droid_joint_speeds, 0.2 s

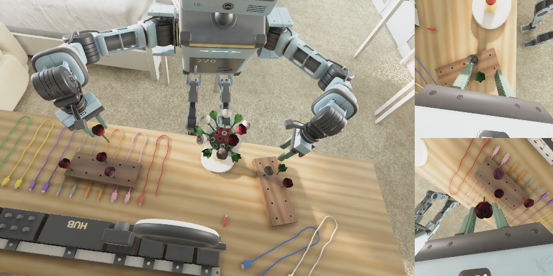R joints 136 56 -82 71 -81 110 -22, 559 -434 262, -1 13 -99, 65 -75 -10, 36. L joints 121 40 -75 78 101 -91 -77, 607 214 179, 2 -34 -94, -89 42 -17, 52. Torso joints 344. Base. Camera 961 -135 880, -51 8 -86, 5 100 7

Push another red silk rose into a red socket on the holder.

[0.17, -0.11, -0.03, 0.45, 0.49, -0.19, 0.55, 0.72, -0.02, -0.33, -0.29, -0.68, -0.27, -0.21, -0.23, 0.53, 0.019, 0.000, 0.000, 0.00]
